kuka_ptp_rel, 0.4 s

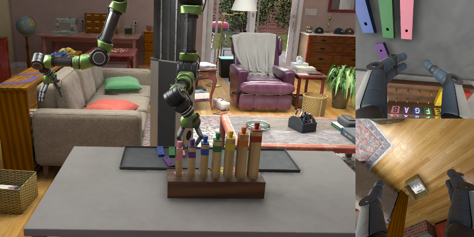R joints 55 13 78 -35 -112 -62, 274 -599 114, 0 0 -100, 100 0 0, 126, tips 0 -75 146, 12 74 147, -12 74 147. L joints 21 -2 90 -39 -97 -78, 384 409 81, 1 0 -100, -56 83 0, 32, tips 0 25 145, 12 -24 147, -12 -24 146. Torso joints 786. Base. Camera 1790 1198 722, -81 -49 -31, -53 85 3

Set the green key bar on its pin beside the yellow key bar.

L: PTP_REL {A1 -12.96, A2 -5.60, A3 2.45, A4 2.98, A5 -4.89, A6 12.29}
L: GRIP(31.8)
